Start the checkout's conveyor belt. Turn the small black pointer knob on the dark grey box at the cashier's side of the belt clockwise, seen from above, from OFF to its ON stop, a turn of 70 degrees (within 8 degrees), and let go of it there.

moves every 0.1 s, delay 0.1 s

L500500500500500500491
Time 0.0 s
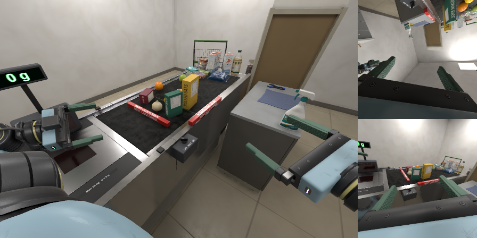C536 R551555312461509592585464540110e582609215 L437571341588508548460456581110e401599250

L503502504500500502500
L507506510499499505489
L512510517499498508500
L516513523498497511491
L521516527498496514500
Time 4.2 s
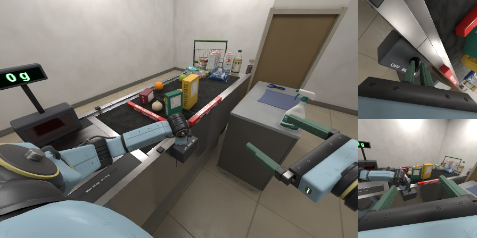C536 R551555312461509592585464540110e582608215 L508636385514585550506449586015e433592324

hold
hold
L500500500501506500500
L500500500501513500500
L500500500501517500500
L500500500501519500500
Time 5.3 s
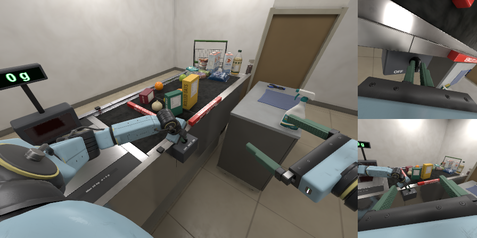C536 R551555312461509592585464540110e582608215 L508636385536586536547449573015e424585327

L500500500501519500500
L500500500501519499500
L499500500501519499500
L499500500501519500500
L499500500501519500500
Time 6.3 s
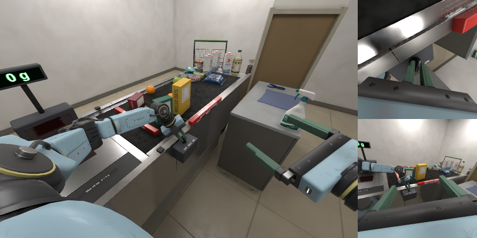C536 R551555312461510592585464540110e582608215 L508636385552585505582449526014e425579331

hold
hold
L499500500501503499514
hold
hold
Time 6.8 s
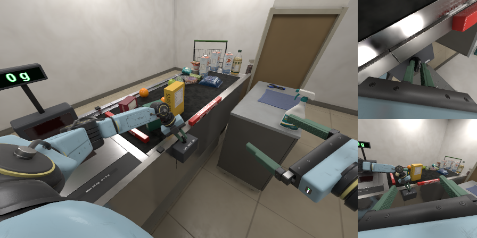C536 R551555312461509592585464540110e582608215 L508636385552585502583449522024e426579332

hold
L500499499
L495492499
L490482498500500501500
L487473496505497503500e480487498
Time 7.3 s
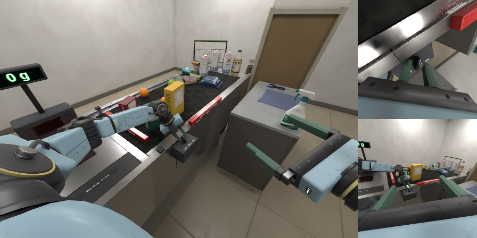C536 R551555312461509592585464540110e582608215 L507634385553585502583448520029e425578331

L486467494510494506540
L489466490513492507540
L494467487514491507540
L498473487512492507536
L501479487509494506500
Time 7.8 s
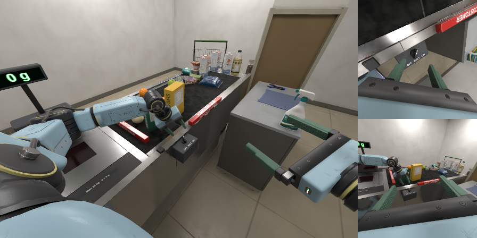C536 R551555312461509592585464540110e582609215 L501616380541587526586454521066e413569330

L502487490506496504500
L502493495503498502500
L501498498
L500500499500500500500
hold
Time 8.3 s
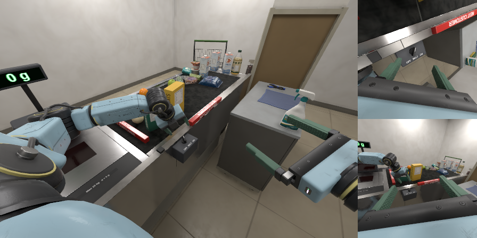C536 R551555312461510592585464540110e582609215 L501611377535587535587456522080e412567330

L500500500
hold
hold
hold
hold
